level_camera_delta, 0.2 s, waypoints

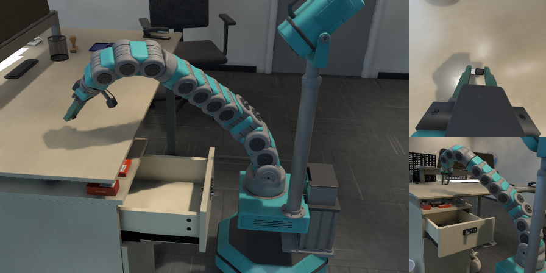R -418 647 1272, -57 79 25, 40 0 92, 30. Camera 1450, 1 49 87, 100 -2 0

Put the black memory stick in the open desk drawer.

R501498500500500500470
